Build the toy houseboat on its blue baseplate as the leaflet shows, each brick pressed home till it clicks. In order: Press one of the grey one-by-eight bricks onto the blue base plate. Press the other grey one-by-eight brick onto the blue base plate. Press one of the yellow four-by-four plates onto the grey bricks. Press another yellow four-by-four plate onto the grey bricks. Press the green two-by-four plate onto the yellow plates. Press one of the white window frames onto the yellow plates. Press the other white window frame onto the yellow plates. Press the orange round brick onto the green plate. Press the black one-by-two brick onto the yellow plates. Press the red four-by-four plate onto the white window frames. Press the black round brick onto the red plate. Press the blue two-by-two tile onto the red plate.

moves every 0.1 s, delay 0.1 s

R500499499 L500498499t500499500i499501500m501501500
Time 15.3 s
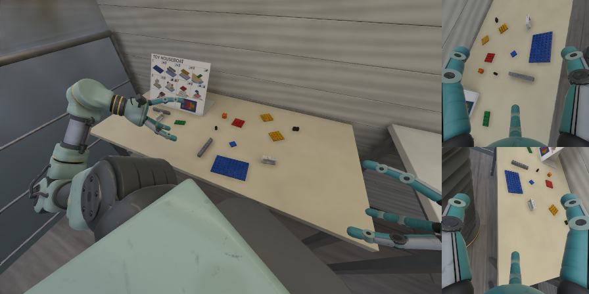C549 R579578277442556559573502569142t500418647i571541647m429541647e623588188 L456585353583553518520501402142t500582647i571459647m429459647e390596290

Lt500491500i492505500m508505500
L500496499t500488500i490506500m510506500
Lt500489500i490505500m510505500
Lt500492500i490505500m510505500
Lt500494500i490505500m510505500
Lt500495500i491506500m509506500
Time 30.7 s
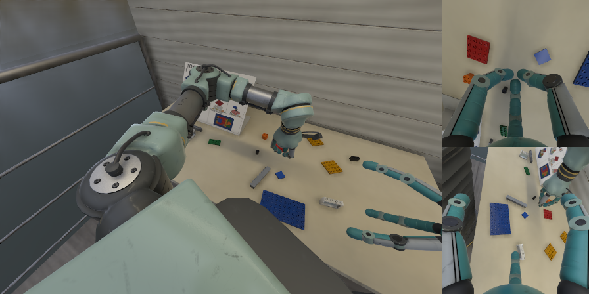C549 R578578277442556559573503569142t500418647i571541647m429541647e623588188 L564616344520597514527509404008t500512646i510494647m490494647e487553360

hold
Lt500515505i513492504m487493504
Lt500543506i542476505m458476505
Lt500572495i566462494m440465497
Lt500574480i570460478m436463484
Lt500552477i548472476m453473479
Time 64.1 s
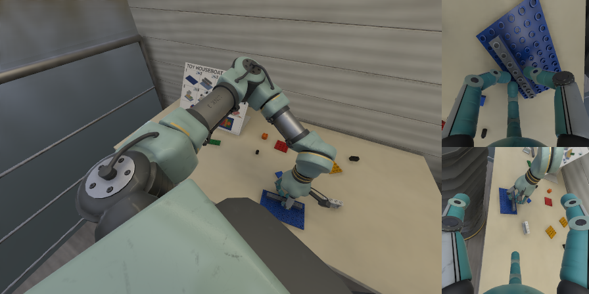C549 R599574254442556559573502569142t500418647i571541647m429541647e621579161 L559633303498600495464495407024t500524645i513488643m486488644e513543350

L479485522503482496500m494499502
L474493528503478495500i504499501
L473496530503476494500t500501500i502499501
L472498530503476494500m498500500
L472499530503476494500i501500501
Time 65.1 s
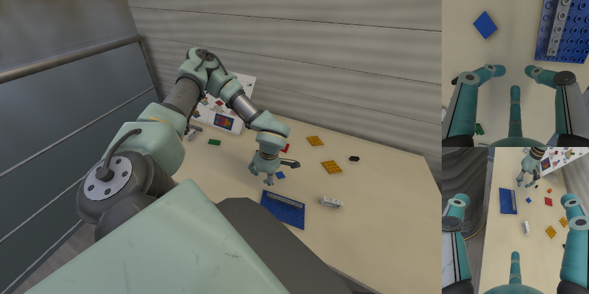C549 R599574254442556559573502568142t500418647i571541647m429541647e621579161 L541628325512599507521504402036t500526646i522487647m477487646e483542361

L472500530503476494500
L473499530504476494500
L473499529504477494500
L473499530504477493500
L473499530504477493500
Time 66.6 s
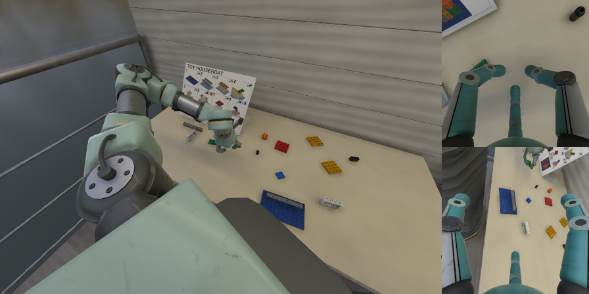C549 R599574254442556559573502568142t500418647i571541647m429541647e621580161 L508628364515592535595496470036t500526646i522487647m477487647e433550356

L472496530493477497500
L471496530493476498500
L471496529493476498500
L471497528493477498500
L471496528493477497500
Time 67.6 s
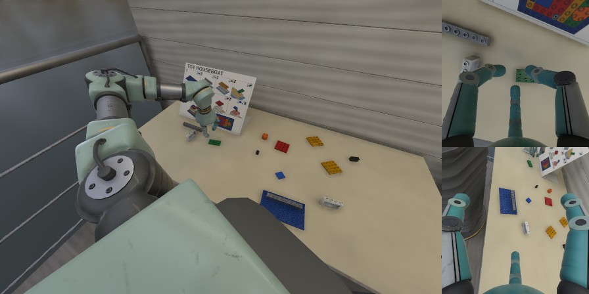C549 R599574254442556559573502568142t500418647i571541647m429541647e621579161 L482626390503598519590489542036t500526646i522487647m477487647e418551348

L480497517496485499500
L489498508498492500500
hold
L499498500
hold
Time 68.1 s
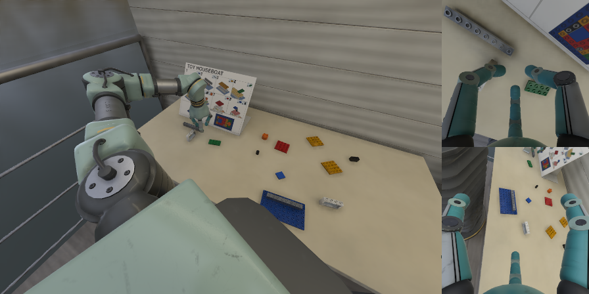C549 R599574254442556559573503568142t500418647i571541647m429541647e621579161 L475626396501599514581491557036t500526646i522487647m477487647e418551348

hold
L500498499
hold
R499498498 L501498498
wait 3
L490498508498492499500
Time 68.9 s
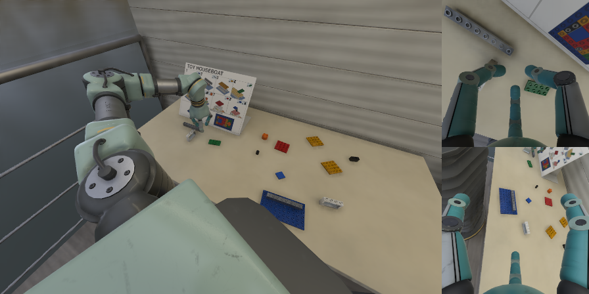C549 R599574254442556559573503568142t500418647i571541647m429541647e621579161 L475625395501599515581491557036t500526646i522487647m477487647e418551348

L480498517496485499500
L471499524494478498500
L469500525493477498500
L469502525492476499500
L471504524493477499500
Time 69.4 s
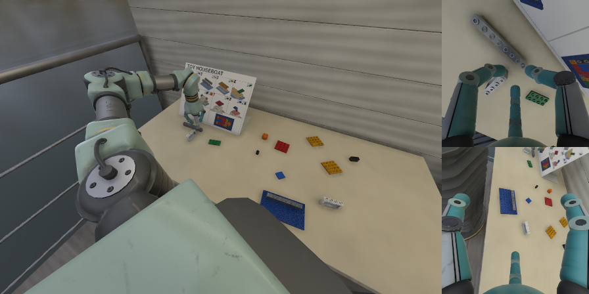C549 R599574254442556559573502568142t500418647i571541647m429541647e621579161 L466626403500600507565494576036t500526646i522487647m477487647e418551348

R500499498 L477508520494481500500
L483512513496485500500
L491510506
hold
hold
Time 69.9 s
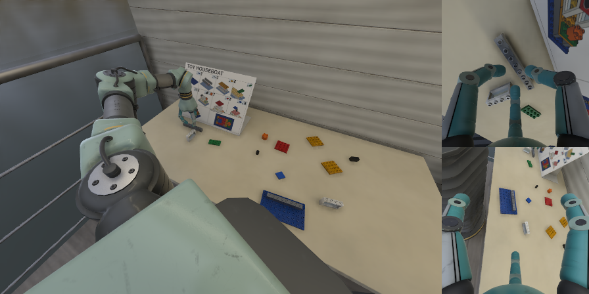C549 R599574253442556559573502568142t500418647i571541647m429541647e621579161 L458630410500600500546500589036t500526646i522487647m477487647e423552351

hold
L500506499500500500500
L501514499
L501519498
L501519498
L500512498
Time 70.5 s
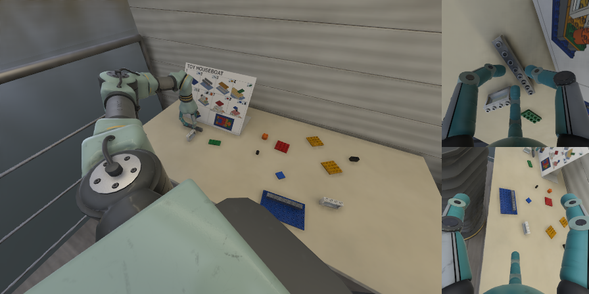C549 R599574253442556559573503568142t500418647i571541647m429541647e621579161 L459635410500600500546500589036t500526646i522487647m477487647e425554352

hold
hold
Lt500497501i496502500m504503500
Lt500489501i490506500m511507500
Lt500488500i489506500m511507500
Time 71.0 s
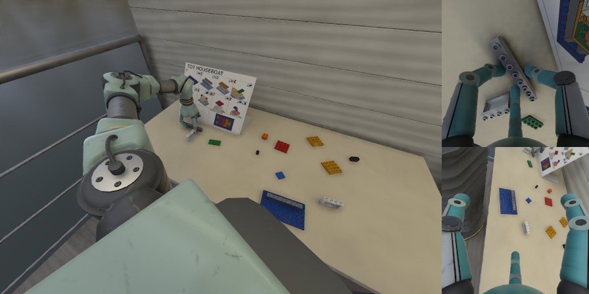C549 R599574253442556559573502568142t500418647i571541647m429541647e621579161 L459638410500600500546500589032t500524647i521488647m479488647e425554352

Lt500497499i496502499m505502498
Lt500490494i488508492m513508492
Lt500482489i480514485m521514484
Lt500477487i478515483m522516483
Lt500478488m517514486
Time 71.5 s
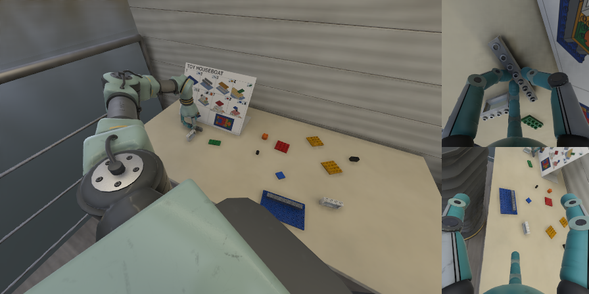C549 R599574253442556559573502568142t500418647i571541647m429541647e621579161 L459638410500600500546500589011t500518646i508492643m493492643e425554352

Li484514487m516514487
L500495499t500478488
L500492499
L500486499
L499483499
L499485499
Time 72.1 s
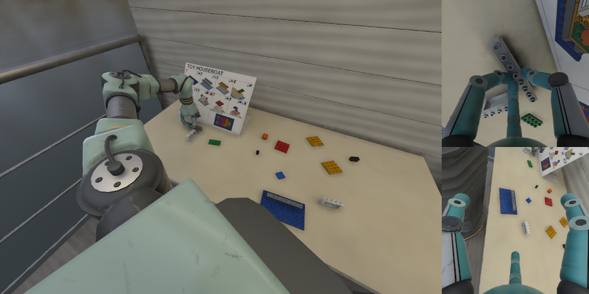C549 R599574253442556559573503568142t500418647i571541647m429541647e621579161 L459635410500600500546500589009t500518646i506492642m495492642e424554352

L500491499
hold
hold
L511493492505500500500
L523487485511500500500
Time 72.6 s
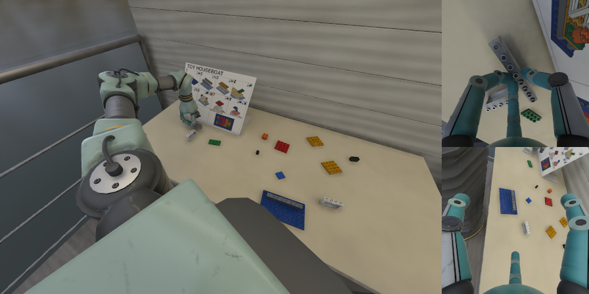C549 R599574253442556559573503568142t500418647i571541647m429541647e621579161 L459633410500600500546500589009t500518646i506492642m495492642e423553351

L539485475517499499500
L549486468520499498500
L557490463521499496500
L559492462520499494500
L559495461517499493500
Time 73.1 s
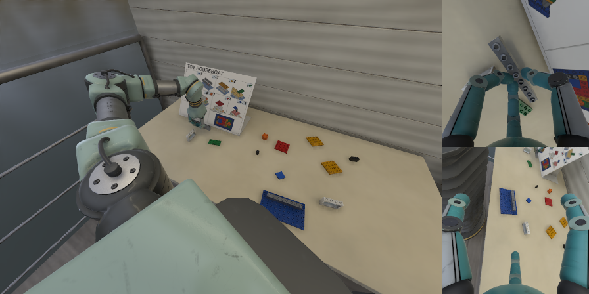C549 R599574253442556559573502569142t500418647i571541647m429541647e621579161 L477628400501597525545477586009t500518646i506492642m495492642e418553348

L558496461512500492500
L557497460505500492500e528501516
L556497459500500493500e534499518
L554498457496500494500
L552499455495500495500
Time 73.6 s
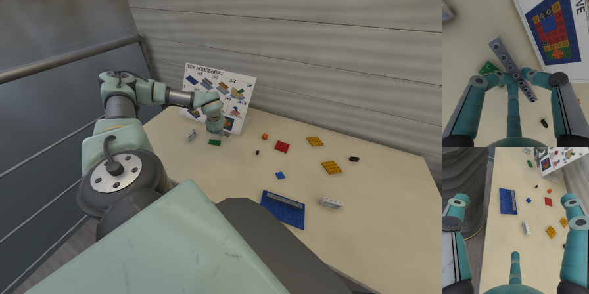C549 R599574253442556559573502568142t500418647i571541647m429541647e621579161 L501627384511592537541462583009t500518646i506492642m495492642e429553354

L548500452494500495500
L546499450494500496500
R499499499 L542499447494500496500e544503513
L539499444494500496500e547503511
L535498441493500497500
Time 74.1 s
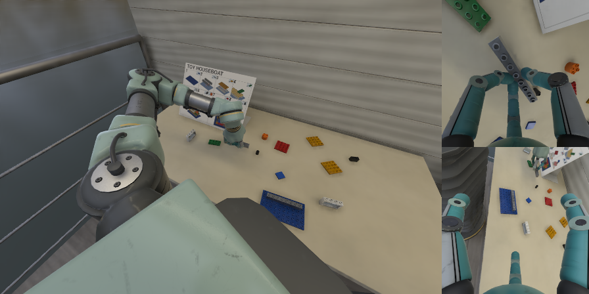C549 R599574253442556559573502568142t500418647i571541647m429541647e621579161 L520627365516594530539466586009t500518646i506492642m495492642e443554359

L533498440493500497500
L531497439493500497500
L529497438493500497500
L528497438493500498500
L527498437493500499500e559508498
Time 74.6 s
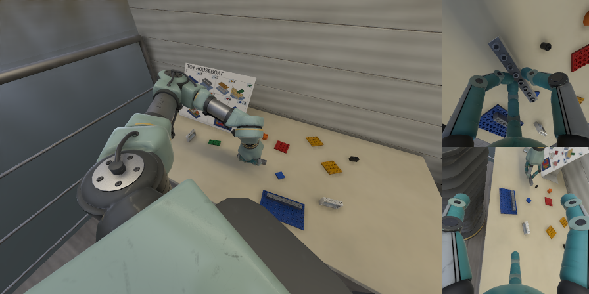C549 R599574253442556559573502568142t500418647i571541647m429541647e621579161 L534627340521596521537472589009t500518646i506492642m495492642e462557362

L526498437493500502500
L526498436492500505500
L526499436492499508500
L526501436492499509500
L525506437494499510500
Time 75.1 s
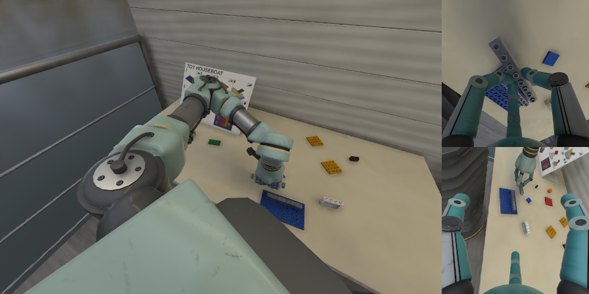C549 R599574253442556559573503568142t500418647i571541647m429541647e621579161 L546626313517598511537483591009t500518646i506492642m495492642e490560359

L523510440496499510500
L517517452498499509500
L511521467499499507500
L504517484
L501509494
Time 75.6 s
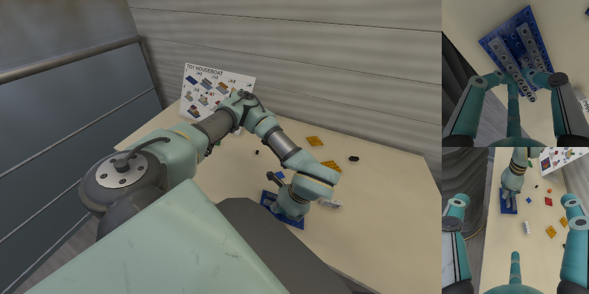C549 R599574253442556559573503568142t500418647i571541647m429541647e621579161 L554633290502600506537494593009t500518646i506492642m495492642e517568346

hold
hold
hold
hold
hold
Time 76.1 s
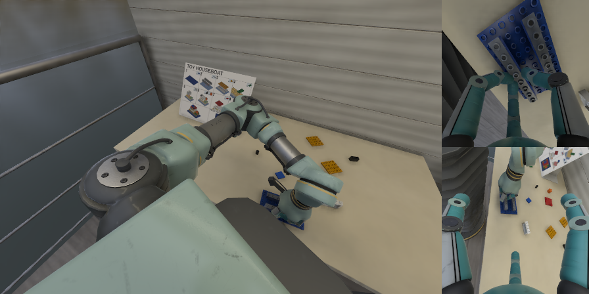C549 R599574253442556559573502569142t500418647i571541647m429541647e621579161 L555634289501600505537494593009t500518646i506492642m495492642e518569345

hold
L498499501
hold
L498500501
hold
hold
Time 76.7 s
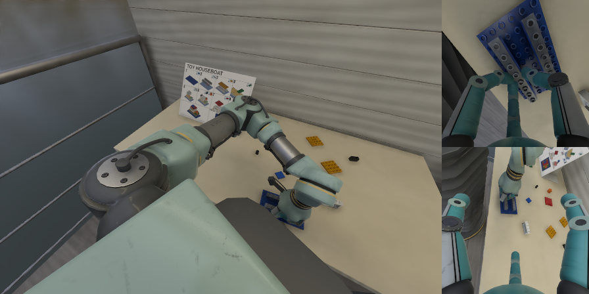C549 R599574253442556559573502568142t500418647i571541647m429541647e621579161 L555634289501600505537494593009t500518646i506492642m495492642e517569345

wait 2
L499500500500499500500
hold
L499501500
L499501500
L498502500
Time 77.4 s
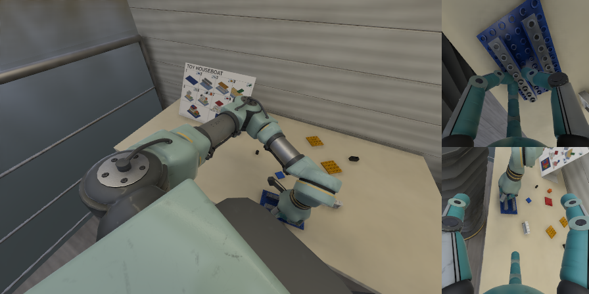C549 R599574253442556559573502568142t500418647i571541647m429541647e621579161 L555635289501600505536495593009t500518646i506492642m495492642e517569345

L498502500
L499502500
L499505500
L499508500
L498510500
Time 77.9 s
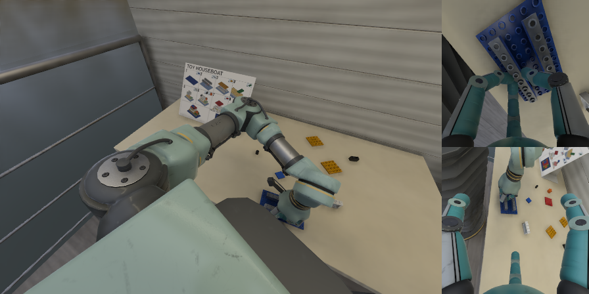C549 R599574253442556559573502568142t500418647i571541647m429541647e621579161 L555636289501600505536494593009t500518646i506492642m495492642e517570345

L498513500
L498515500
L498516500
L498515500
hold
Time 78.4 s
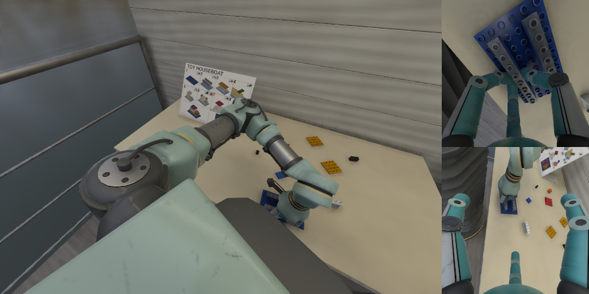C549 R599574254442556559573502569142t500418647i571541647m429541647e621579162 L555637290502600506536493593009t500517645i506492642m495492642e518571346

hold
L498506500
L498499500
L498497500
Lt500484493i488511491m512511491
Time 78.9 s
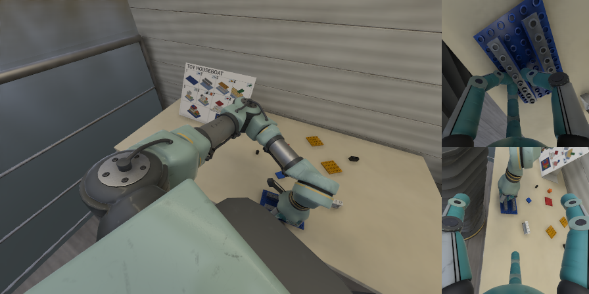C549 R599574254442556559573503568142t500418647i571541647m429541647e621579162 L555637289502600506536494593009t500517645i506491642m495491642e517571345

Lt500494498i496504497m504504497
L498499499t500501500i501500500m499500500
Lt500502499i502499500m499499500
Lt500503499i502499500m498499500
Lt500503500i503498500m497498500
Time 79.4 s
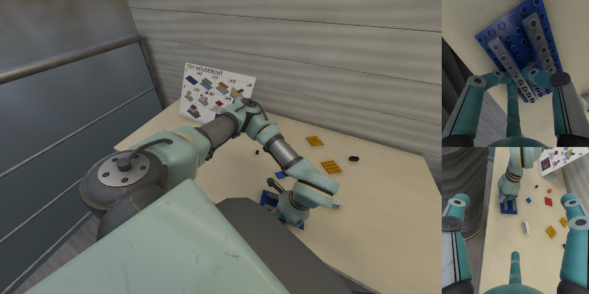C549 R599574253442556559573502568142t500418647i571541647m429541647e621579161 L554637289501600506536494593014t500520645i508490643m493490643e517571345

Lt500502500
Li505498501m494498501
Lt500501500i508499502m491498502
Lt500502501i509499503m491499503
L499498500m492500502
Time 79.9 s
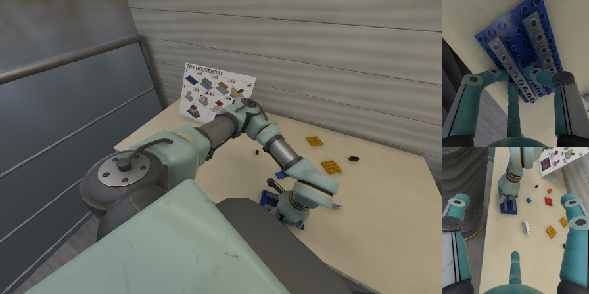C549 R599574253442556559573502568142t500418647i571541647m429541647e621579161 L554637289501600505536495593026t500523645i516488644m484488645e517571345

L499494500i505499502m495500502
L499489501t500505501i507498501m492497501
L498479504500501498500t500513501i513494501m486493501
L496470512500501496500t500521500i519490500m481490500
L492469529502502492500
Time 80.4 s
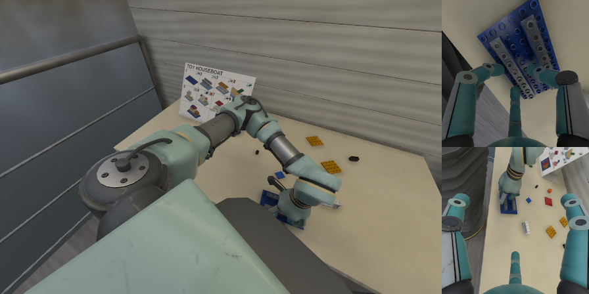C549 R599574253442556559573503568142t500418647i571541647m429541647e621579161 L554631290503600505537494593056t500536647i530482647m469482647e516567347

L488474547503503488500m491495500
L485480559506504485500t500503500
L483484564508504485500e430480531
L481486564510504486500
L480486564512504488500
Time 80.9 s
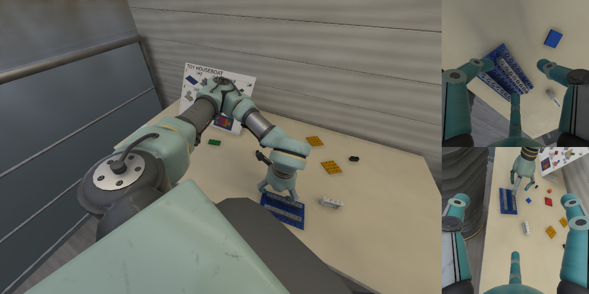C549 R599574253442556559573502569142t500418647i571541647m429541647e621579161 L550623313523597513539479590076t500546647i540477646m460477647e492558359

L478487563511503493500
L476487563510503498500
L474487562508502503500
L472487561507502504500
Re501499502 L471486560507502505500e452484498
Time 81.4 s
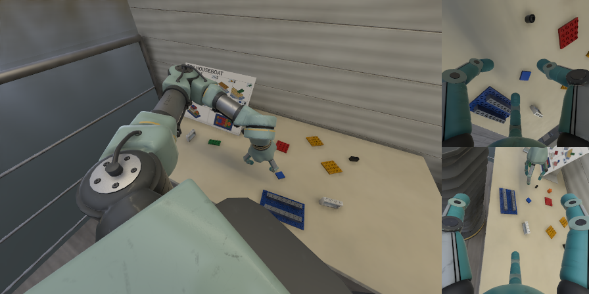C549 R599574253442556559573502568142t500418647i571541647m429541647e621579161 L541618338527593524542466584076t500546647i540477646m460477647e470553363

L470487558507502505500e454485497
Re500501501 L473488550506502505500
L478491540504501504500
L486495524
hold
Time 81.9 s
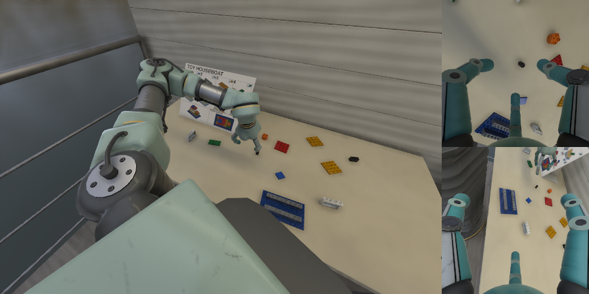C549 R599574253442556559573503569142t500418647i571541647m429541647e621580161 L530614361522593531546463580076t500546647i540477646m460477647e450548361

L498497503501500500500
hold
hold
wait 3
L500499498
hold
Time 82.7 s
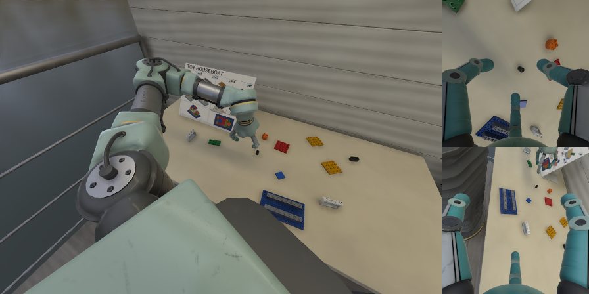C549 R599574253442556559573502568142t500418647i571541647m429541647e621580161 L529613362522592531546462580076t500546647i540477646m460477647e449548361

hold
hold
B500500499
B500499492
B499498477
B497497460
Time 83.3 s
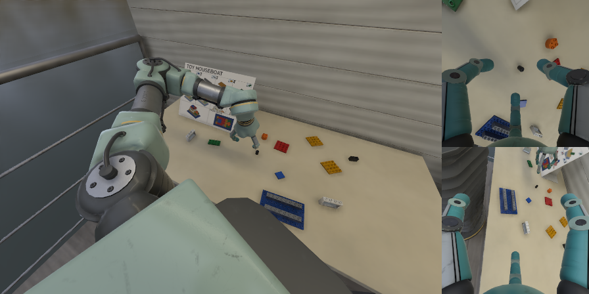C549 R599574253442556559573503568142t500418647i571541647m429541647e621580161 L530614361522592531546462580076t500546647i540477646m460477647e450548361

B496497446
B496496436
B496495430
B496494427
B496495429
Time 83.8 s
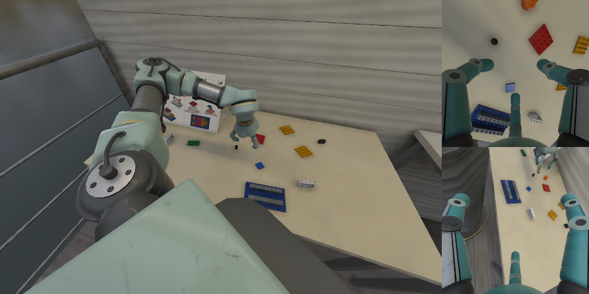C549 R599574253442556559573502568142t500418647i571541647m429541647e619579157 L530614361522592531546462580076t500546647i540477646m460477647e453548362

B496496436
B496496447
B497497461
B499498477
B500500489
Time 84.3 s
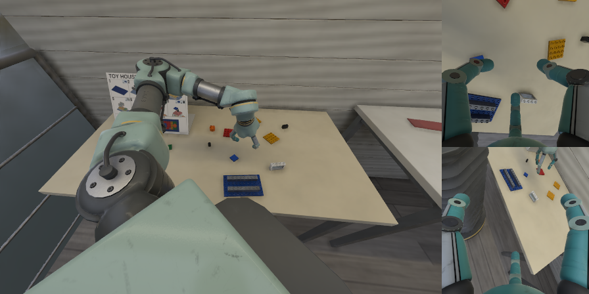C549 R599574253442556559573502568142t500418647i571541647m429541647e621580161 L529613361521592532547462580076t500546647i540477646m460477647e450548362

B501501486
B503503472
B505505456
B507507443
B508507434
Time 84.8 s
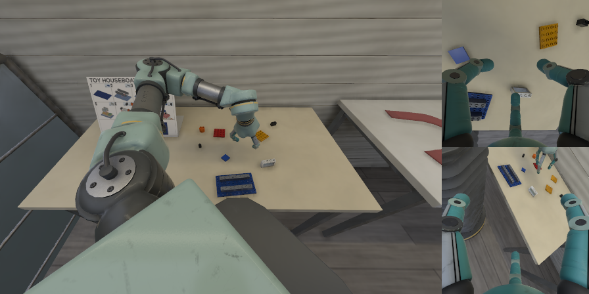C549 R599574253442556559573502568142t500418647i571541647m429541647e621580161 L530614361522592531546462580076t500546647i540477646m460477647e450548361

B508507428
B508508427
B508508430
B507507437
B505505447
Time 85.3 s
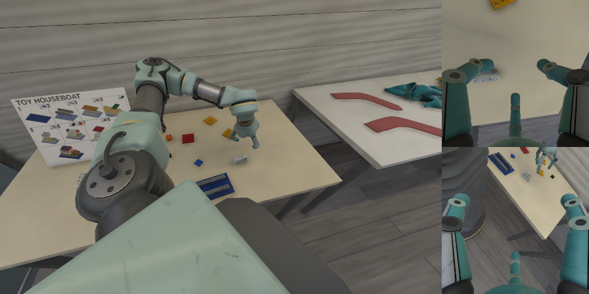C549 R599574253442556559573502568142t500418647i571541647m429541647e620579159 L530614361522592531547462580076t500546647i540477646m460477647e452548362

B504504461
B503502478
hold
hold
hold
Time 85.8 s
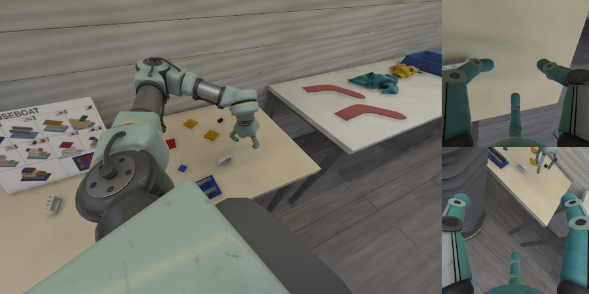C549 R599574253442556559573502568142t500418647i571541647m429541647e621580161 L529614361521593531547462580076t500546647i540477646m460477647e449548361

hold
hold
hold
L488499510500500501500
L475499521
L460499533500500503500
